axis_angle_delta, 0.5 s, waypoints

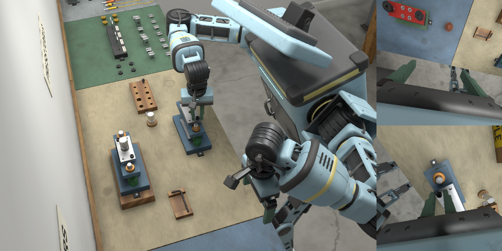R 366 -112 1016, 1 0 -100, 97 -25 1, 20. L 376 398 1204, 0 0 -100, 0 -100 0, 110. Base. Camera 679 897 2060, -18 -67 -72, -95 30 -4

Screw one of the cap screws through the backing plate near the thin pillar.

right position: 0.0 0.1 0.0; rotation: 0.36 0.93 -0.03 0.5; gripper: 0.0
base: 0.0 0.0 0.0
